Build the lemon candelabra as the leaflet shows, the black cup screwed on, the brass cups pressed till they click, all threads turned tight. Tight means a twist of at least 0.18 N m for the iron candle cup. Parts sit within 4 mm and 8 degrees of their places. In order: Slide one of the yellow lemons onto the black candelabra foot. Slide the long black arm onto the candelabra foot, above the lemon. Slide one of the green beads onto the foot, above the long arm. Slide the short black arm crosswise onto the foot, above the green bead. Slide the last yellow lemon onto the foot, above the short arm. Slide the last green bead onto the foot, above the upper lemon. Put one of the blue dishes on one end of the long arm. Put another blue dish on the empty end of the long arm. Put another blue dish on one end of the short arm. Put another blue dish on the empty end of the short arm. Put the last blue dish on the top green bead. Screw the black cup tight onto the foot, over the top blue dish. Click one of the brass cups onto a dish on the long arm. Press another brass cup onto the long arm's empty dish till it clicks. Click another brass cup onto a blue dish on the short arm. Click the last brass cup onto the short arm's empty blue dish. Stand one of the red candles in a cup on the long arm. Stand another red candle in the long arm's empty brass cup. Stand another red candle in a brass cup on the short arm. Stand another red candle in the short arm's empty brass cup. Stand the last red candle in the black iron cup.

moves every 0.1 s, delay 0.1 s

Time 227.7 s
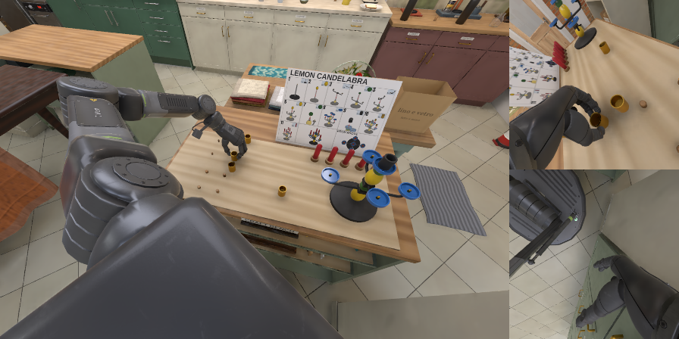C553 R561679190453549427542586530096t515488623i524605624m506606625r490540566l479539560e528621158 L479646379500600500403500525024t515478624i524438625m506440626r490460566l479461560e412560339 E544553

L502490500t501486497i499505498m500507497r500500498l500500498
L504483499t502477494i498508496m500511495r500500497
L512474495t502479494i498509496m500509496l501500497
L522468489t501484496i498508497m499508497r500500497l501499497
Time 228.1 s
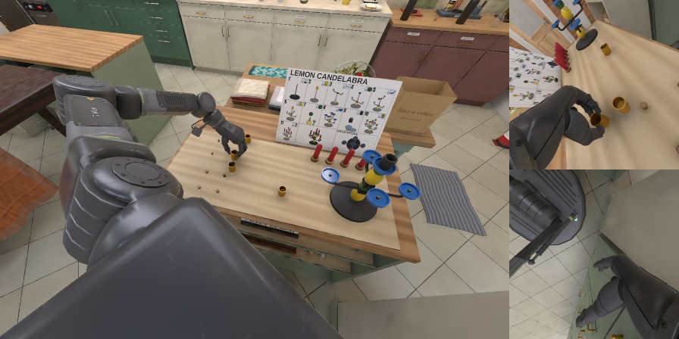C553 R561679190453549427542586530096t515488623i524605624m506606625r490540566l479539560e528621158 L480641379500600500403500525020t516475624i524439625m507441625r490460564l478461558e411557338 E544553

L534467484t501483495i498509497r500500497
L541470481t501480495i498510497m499510496l501500498
L546474479t501478493i499511496m500511495r500500497l500500498
L547476478t501478494l500500498e511502509
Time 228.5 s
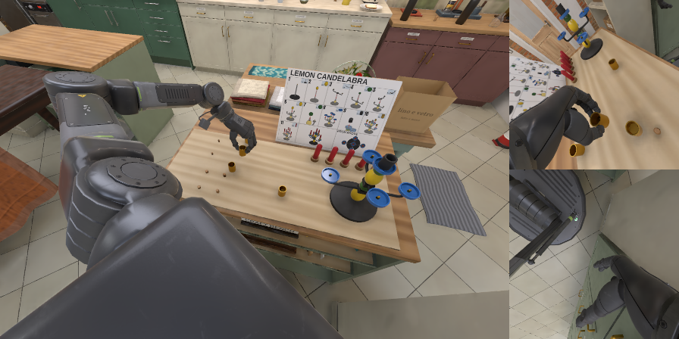C553 R561679190453549427542586530096t515488623i524605624m506606625r490540566l479539560e528621158 L493629372500600500403500525020t516475624i523439625m506441625r490460561l479460555e412557339 E544553

L548477477r500499497l500500498
L548478477l500499498
L547479476
L547479477r500499498
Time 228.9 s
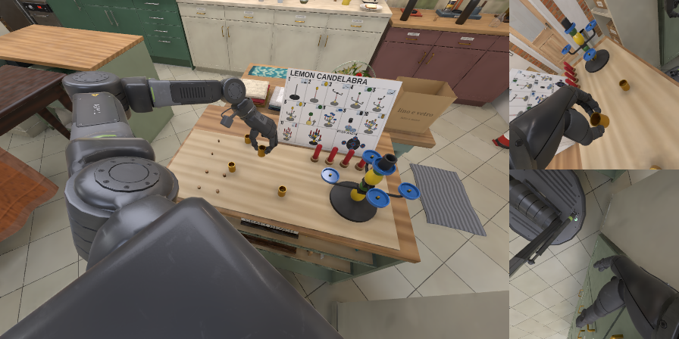C553 R561679190453549427542586530096t515488623i524605624m506606625r490540566l479539560e528621158 L511621363500600500403500525020t516475624i524440625m507441625r490459558l479460552e420560344 E544553

L548478477
L547479477r500499499l500499499
L548480477e536504515
L549483477r499498499e541502515
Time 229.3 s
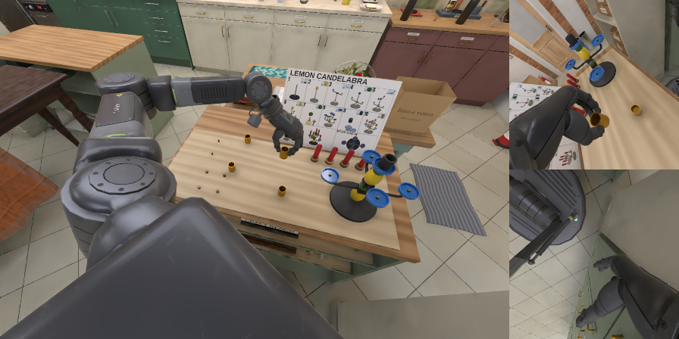C553 R560679190453549427542586530096t515488623i524605624m506606625r490540566l479539560e527621158 L529613354500600500403500525020t516475624i524440625m507441625r490458556l478459551e433563350 E544553

L550487476
L549491476
L546494478
L540498481
